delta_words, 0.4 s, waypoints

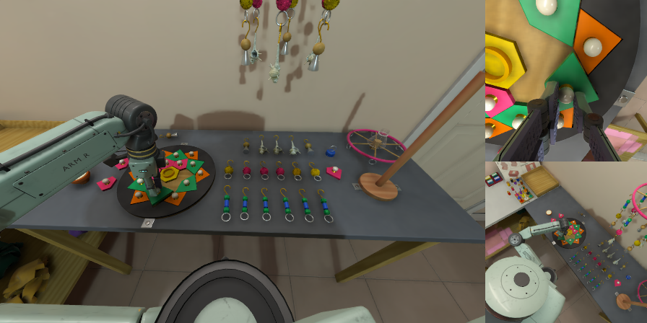R -276 412 298, -18 98 -5, 30 0 -95, 17. Base. Head -13 45. Camera 464, 0 70 71, 100 0 0

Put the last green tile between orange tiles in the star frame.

R left 1 down 9 tipaway 0 close 17 B500500500
